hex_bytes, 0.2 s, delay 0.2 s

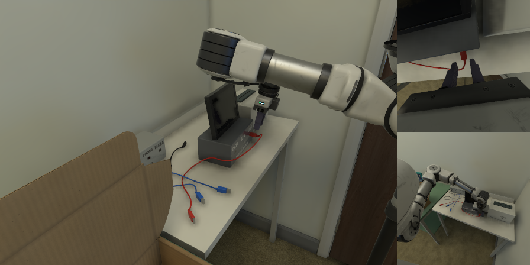R 201 427 863, -17 98 7, 47 1 88, 29. Base. Camera 520, -2 46 89, 100 4 0

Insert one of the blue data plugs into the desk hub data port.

7F57F97E9800800800BD1800800800
